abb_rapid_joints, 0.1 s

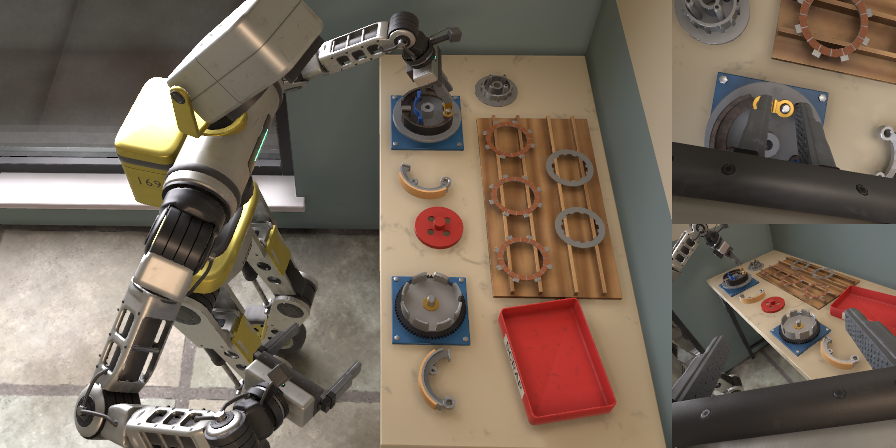R joints -25 49 53 120 -49 85 -57, 305 -312 311, 37 89 -28, 93 -36 7, 110. L joints -11 35 32 119 -139 90 5, 378 464 112, 51 9 -86, 20 -98 1, 24. Torso joints 456. Base. Camera 483 -820 1435, -16 54 -82, 97 25 -2
T_ROB_R: MoveAbsJ [-24.8,49.3,52.5,120.0,-49.2,84.7,-57.1], vmax, fine, tool0;
T_ROB_R: g_MoveTo 110.0;
T_ROB_L: MoveAbsJ [-11.0,35.4,32.3,119.5,-139.0,90.2,4.6], vmax, fine, tool0;
T_ROB_L: g_MoveTo 24.1;
Set_torso [455.7];
Set_base [0.0,0.0,0.0];

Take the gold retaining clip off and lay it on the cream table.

T_ROB_L: MoveAbsJ [-10.5,35.7,31.1,118.0,-140.7,90.0,5.5], vmax, fine, tool0;
